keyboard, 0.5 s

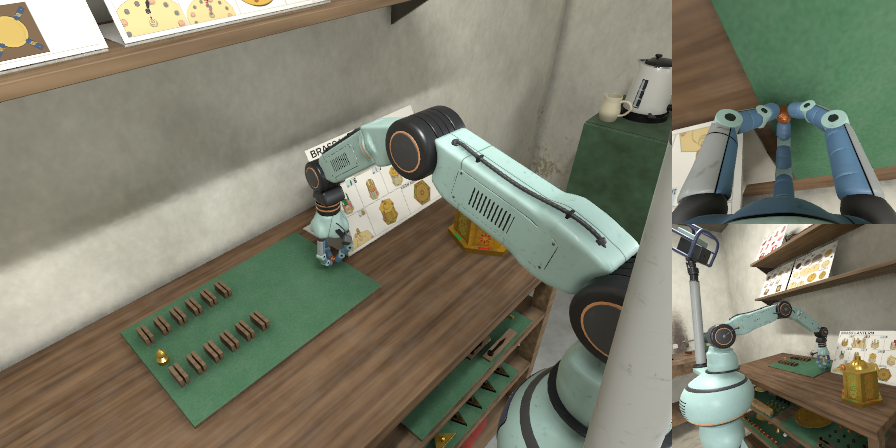R -46 760 937, 0 100 0, -100 0 4, 12, tips 0 -14 145, 12 6 146, -12 7 146. Base. Camera 1587, -3 57 82, 100 5 0

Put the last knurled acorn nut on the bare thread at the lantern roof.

> r23 x12
